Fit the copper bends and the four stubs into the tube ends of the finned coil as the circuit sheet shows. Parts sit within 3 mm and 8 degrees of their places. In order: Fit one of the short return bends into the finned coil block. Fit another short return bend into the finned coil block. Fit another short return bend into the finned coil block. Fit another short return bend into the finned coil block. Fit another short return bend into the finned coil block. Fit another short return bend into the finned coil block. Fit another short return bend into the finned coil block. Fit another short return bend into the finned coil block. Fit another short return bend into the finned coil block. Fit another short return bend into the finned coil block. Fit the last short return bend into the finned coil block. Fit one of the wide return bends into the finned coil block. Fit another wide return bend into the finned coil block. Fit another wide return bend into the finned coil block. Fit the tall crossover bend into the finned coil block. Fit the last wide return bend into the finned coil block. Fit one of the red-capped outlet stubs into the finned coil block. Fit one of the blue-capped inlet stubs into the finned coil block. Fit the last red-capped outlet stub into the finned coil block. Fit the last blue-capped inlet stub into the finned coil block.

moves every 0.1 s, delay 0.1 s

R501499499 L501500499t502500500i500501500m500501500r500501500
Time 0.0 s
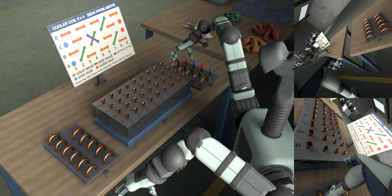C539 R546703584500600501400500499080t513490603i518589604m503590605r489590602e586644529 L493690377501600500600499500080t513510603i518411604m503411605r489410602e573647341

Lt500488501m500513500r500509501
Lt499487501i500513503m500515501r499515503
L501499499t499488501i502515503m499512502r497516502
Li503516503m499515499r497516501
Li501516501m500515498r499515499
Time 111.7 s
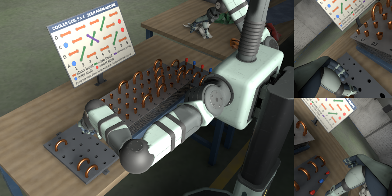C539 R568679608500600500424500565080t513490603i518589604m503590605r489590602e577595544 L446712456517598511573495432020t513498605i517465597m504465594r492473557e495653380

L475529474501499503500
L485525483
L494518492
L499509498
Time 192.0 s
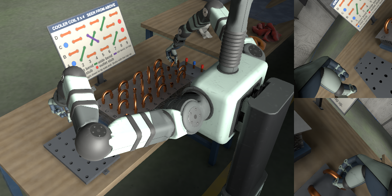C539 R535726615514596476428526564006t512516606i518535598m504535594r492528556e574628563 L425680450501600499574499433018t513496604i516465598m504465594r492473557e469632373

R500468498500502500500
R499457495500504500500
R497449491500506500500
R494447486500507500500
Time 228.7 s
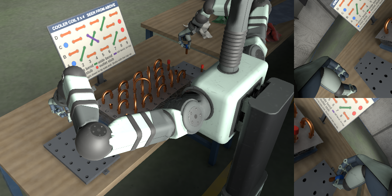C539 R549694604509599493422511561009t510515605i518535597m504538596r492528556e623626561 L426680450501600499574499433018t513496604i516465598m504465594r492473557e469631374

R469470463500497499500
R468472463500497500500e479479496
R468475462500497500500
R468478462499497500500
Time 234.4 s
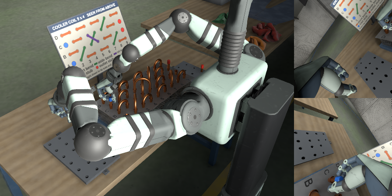C539 R457701497512599493407513535022t514500605i517533597m504536596r492528556e533619515 L425680450501600499574499433018t513496604i516465598m504465594r492473557e469631374

Rt498500500
hold
Rt500502500
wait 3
R502492500
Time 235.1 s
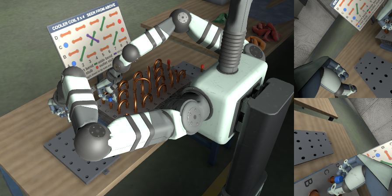C539 R457701497512599493407513535024t512499605i517534597m504536596r492528556e533619515 L425680450501600499574499433018t513496604i516465598m504465594r492473557e469631374

R503484501
R507480505
R513480510500501500500
R523481520
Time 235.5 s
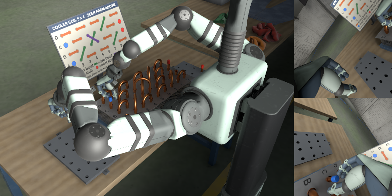C539 R458696498512599494407513535024t512499605i517534597m504536596r492528556e535615516 L425680450501600499574499433018t513496604i516465598m504465594r492473557e469631374

R532483530500502500500
R538485536500503500500e529485534
R540488537
R540490537500502500500
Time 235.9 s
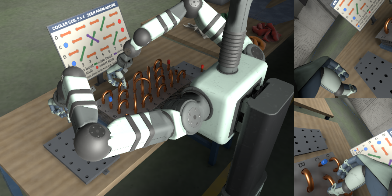C539 R470689510511599493408513538024t512499605i517534597m504536596r492528556e546607527 L425680450501600499574499433018t513496604i516465598m504465594r492473557e469631374

R540492536500503500500
R540494537500503499500
R540495537500503499500
R541497538500504500500
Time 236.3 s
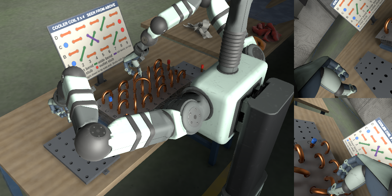C539 R486685526511599493410513542024t512499605i517534597m504536596r492528556e562603541 L425680450501600499574499433018t513496604i516465598m504465594r492473557e469631373

R541498538500504500500e540504525
R541500537500503500500
R540502537500503500500
R540503537501504500500
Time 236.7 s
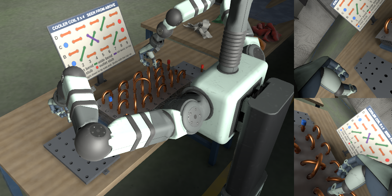C539 R502684542510599493412513546024t512499605i517534597m504536596r492528556e580604551 L425680450501600499574499433018t513496604i516465598m504465594r492473557e469631373

R540504537501504499500
R540505537500504499500
R540507537500504500500e543521512
R540509537500504500500
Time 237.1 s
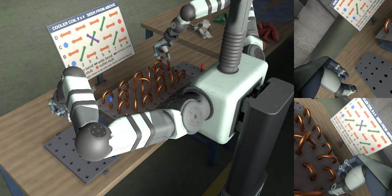C539 R519686559510599493415512551024t512499605i517534597m504536596r492528556e598608557 L425680450501600499574499433018t513496604i516465598m504465594r492473557e469631373

R539510537500503500500
R539512536501503500500
R538514535501504500500
R538515535500504500500
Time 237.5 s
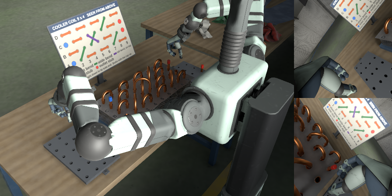C539 R535690575509599493418512555024t512499605i517534597m504536596r492528556e616619560 L425680450501600499574499433018t513496604i516465598m504465594r492473557e469631373

R537516535500503500500
R537519535501503500500
R536521534501503500500
R536523533500503500500
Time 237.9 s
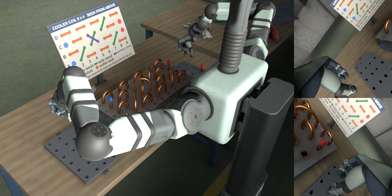C539 R551698590509599492421512560024t512499605i517534597m504536596r492528556e629631560 L426680450501600499574499433018t513496604i516465598m504465594r492473557e469631373

R535525532500503500500
R533529531501503499500
R531532529501503499500
R527534525501503500500
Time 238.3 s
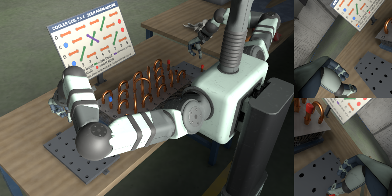C539 R565709605509599492423512563024t512499605i517534597m504536596r492528556e636641558 L426680450501600499574499433018t513496604i516465598m504465594r492473557e469631374

R522534519
R514528511
R506520504500501500500
R501510500
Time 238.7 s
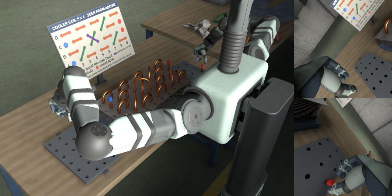C539 R574723614509599492425512565024t512499605i517534597m504536596r492528556e636644559 L426680451501600499574499433018t513496604i516465598m504465594r492473557e469631374

hold
hold
R501499499
hold
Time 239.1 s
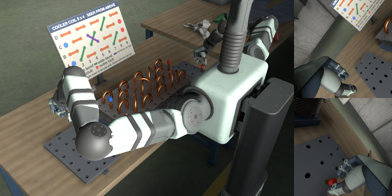C539 R574726614509599492425512566024t512499605i517534597m504536596r492528556e635644560 L426680450501600499574499433018t513496604i516465598m504465594r492473557e469631374

R502503499501500500500
R502507498502500500500
R502510498
R502510498
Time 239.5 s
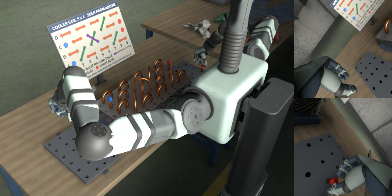C539 R575728614509599494425511566024t512499605i517534597m504536596r492528556e635645559 L426680450501600499574499433018t513496604i516465598m504465594r492473557e469631374

R502508498
R502505497
hold
hold
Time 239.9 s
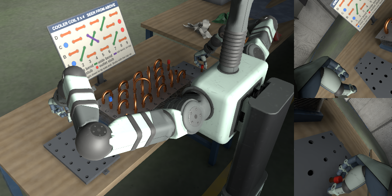C539 R575732613509599493425511566024t512499605i517534597m504536596r492528556e635645560 L426680451501600499574499433018t513496604i516465598m504465594r492473557e469631374

hold
R501499499
hold
R500499498
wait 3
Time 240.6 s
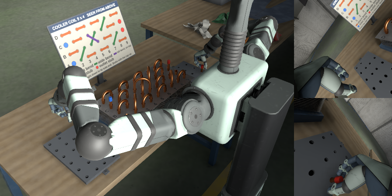C539 R575731613509599494425511566024t512499605i517534597m504536596r492528556e635645560 L426680450501600499574499433018t513496604i516465598m504465594r492473557e469631374

Rt500514501
Rt500516501
Rt500515500
Rt500508499
Rt500506499
